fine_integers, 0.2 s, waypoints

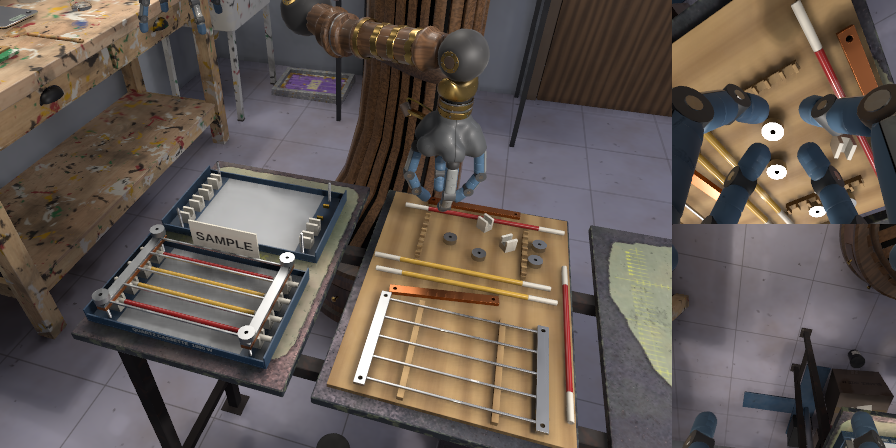R 462 -353 237, 0 0 -100, 0 100 0, 195, tips 0 -110 179, 109 0 179, 0 109 179, -109 0 179. L 369 520 102, 0 0 -100, -67 -75 0, 41, tips 0 30 179, 30 0 179, 0 -30 179, -30 0 179. Camera 1049 1027 730, -48 -59 -65, -77 63 -1
46179,-35322,23654,-8,-31395,-12,19540,0,-10959,17892,10938,2,17899,0,10940,17898,-10938,2,17899,36929,51993,10175,29325,-11165,-11,4070,0,3003,17873,3001,32,17857,-18,-3027,17860,-3009,22,17881

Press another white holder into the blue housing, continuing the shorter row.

46204,-35324,23636,-23,-31390,25,19540,0,-10955,17894,10935,2,17900,0,10935,17900,-10935,2,17900,32878,55189,9469,28795,-12485,-15,4103,0,2981,17852,2953,32,17877,-46,-2984,17862,-3009,23,17875
